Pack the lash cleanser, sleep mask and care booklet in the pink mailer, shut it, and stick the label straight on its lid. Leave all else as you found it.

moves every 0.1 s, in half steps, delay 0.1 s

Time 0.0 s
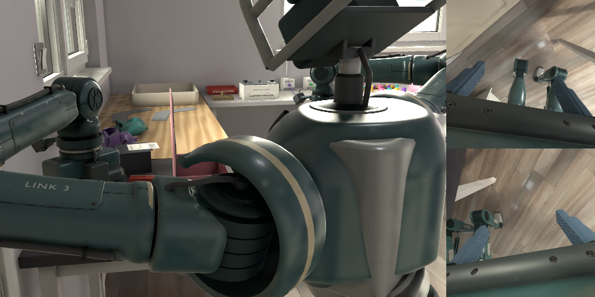C515 R562585542500600501566499576110e626527502 L442580423500600501565500576110e422536351

hold
L500496490500492500500
L498490474500478500500
L496482456500462500500
L495476442500452500500
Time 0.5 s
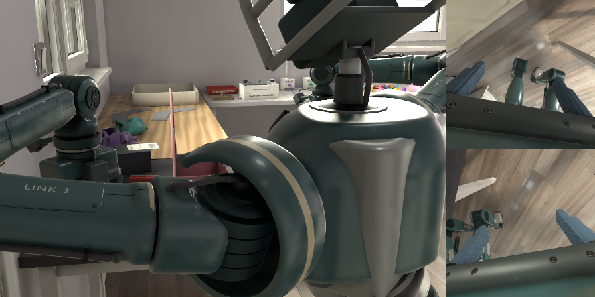C515 R562585542500600501565499576110e626527502 L442578418500600501553500585110e423536346

L493472434500446500500
L493472432498442500500
L494476438498448498500
L495480450498458498500
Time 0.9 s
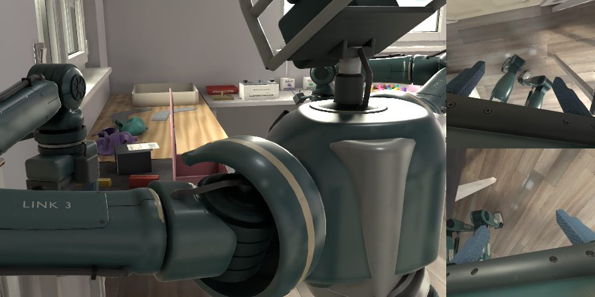C515 R562585542500600501565499576110e626527502 L440572404500600500516500599110e428537333

L497486468500474500500
L499494486500488500500
hold
hold
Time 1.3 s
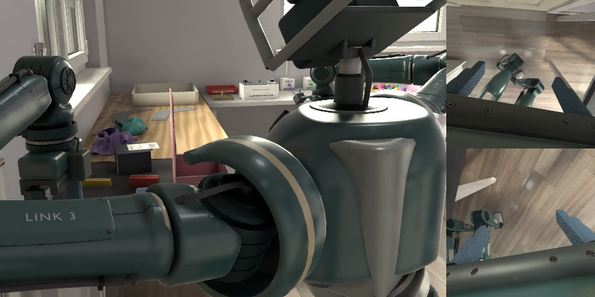C515 R562585542500600501565499576110e626527502 L440571400500600500503500600110e430538329

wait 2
B500498500
B500495500
B500492500
B499489500
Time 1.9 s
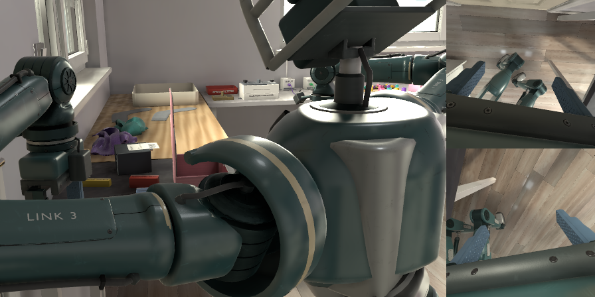C515 R563585543500600501565499576110e627527503 L440571401500600500504500600110e431538330

B499487500
B499484500
B499482500
B499480500
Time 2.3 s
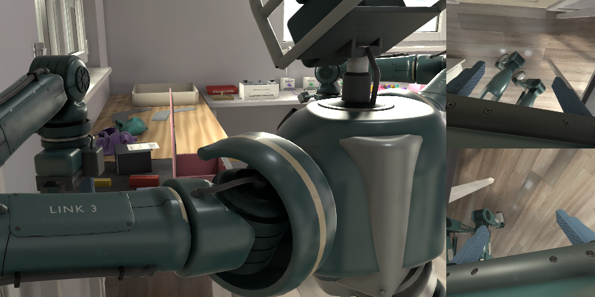C515 R567585547500600501565499576110e631527508 L444571405500600500504500600110e435538335

B499478499
B499475499
B499473500
B499472500
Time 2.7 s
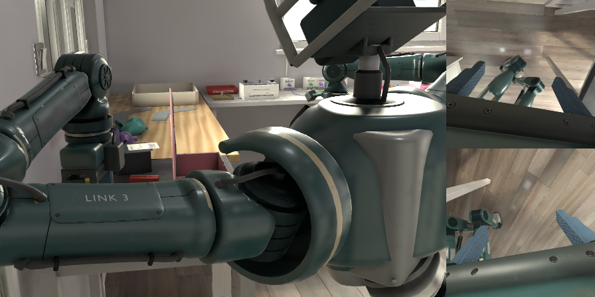C515 R574585554500600501566499575110e638527515 L451571413500600500504500600110e442538343

B499470500
B499468500
B498466500
B498465499
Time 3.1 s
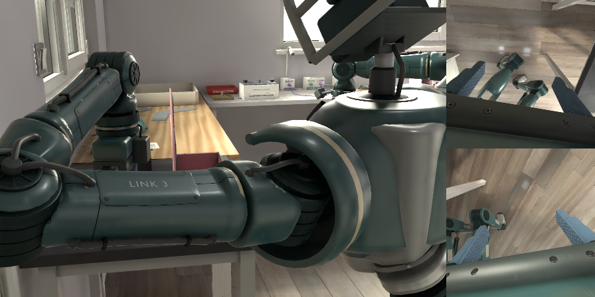C515 R582585563500600501566499575110e647527525 L460571422500600500504500600110e451538352

B498463499
B499462500
B498461500
B498461500
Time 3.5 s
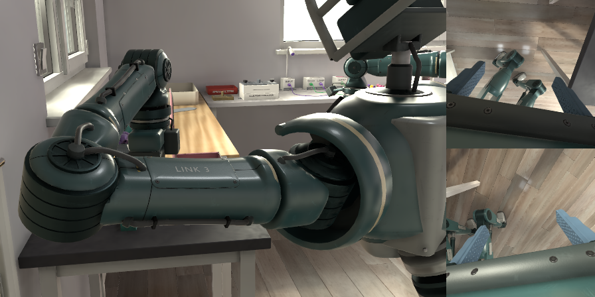C515 R593585575500600501566499575110e658527536 L470571434500600500504500600110e462538364

B498460499
B498459499
B498458500
B498458500
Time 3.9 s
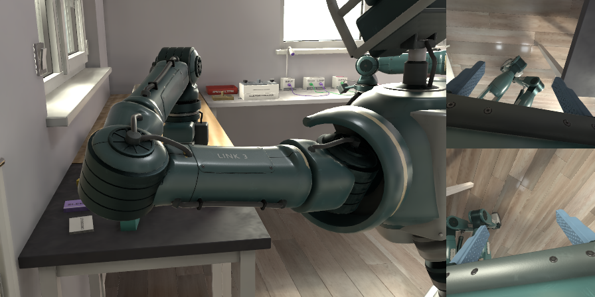C515 R605585587500600501566499575110e670527549 L482571446500600500504500600110e473538377

B499458500
B498458499
B498459500
B498459500
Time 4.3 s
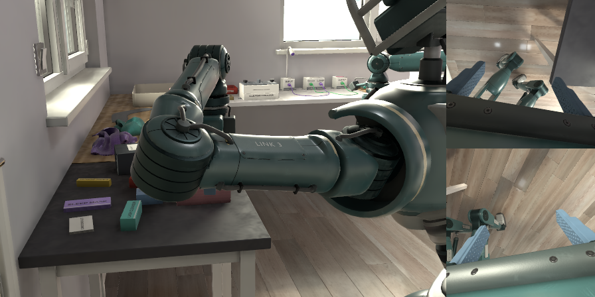C515 R618585600500600501566499575110e682527561 L494571459500600500504500600110e485538389

B499460500
B498461499
B498462499
L500500500 B498462500
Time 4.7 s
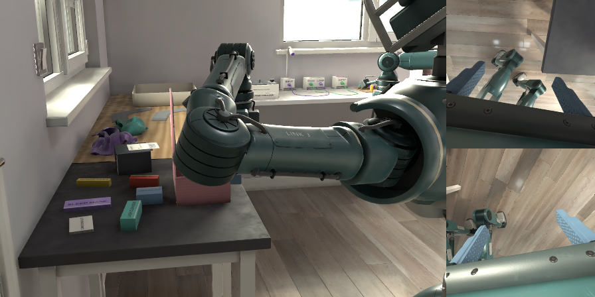C515 R629585612500600501566499575110e694527573 L506571471500600500504500600110e497538402

B499463500
B499465500
B498467499
B498468499
